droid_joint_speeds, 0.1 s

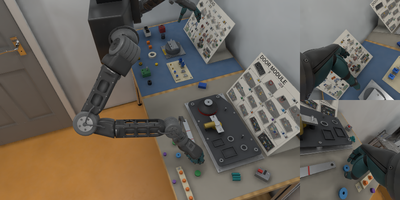R joints -53 34 31 124 18 -54 49, 283 -534 34, 0 0 -100, 77 -64 0, 36, tips 15 21 124, 23 72 126, 7 72 125, -10 40 66. L joints 6 42 -2 142 41 -96 25, 417 252 254, 0 -1 -100, -98 20 0, 96, tips 15 12 123, 21 -106 124, 4 -106 125, -13 -107 122. Torso joints 465. Base. Camera 109 -1035 1097, 1 64 -77, 99 -10 -8

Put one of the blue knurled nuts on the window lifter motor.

[0.07, -0.02, -0.11, -0.13, -0.08, 0.09, 0.00, 0.68, 0.001, 0.046, 0.000, 0.002, -0.050, 0.000, 0.005, -0.055, 0.000, 0.000, 0.000, 0.000, 0.00, 0.00, -0.01, 0.00, 0.00, 0.00, 0.00, 0.00, 0.000, 0.000, 0.000, 0.000, 0.000, 0.000, 0.000, 0.000, 0.000, 0.000, 0.000, 0.000, 0.000, 0.000, 0.000, 0.00]
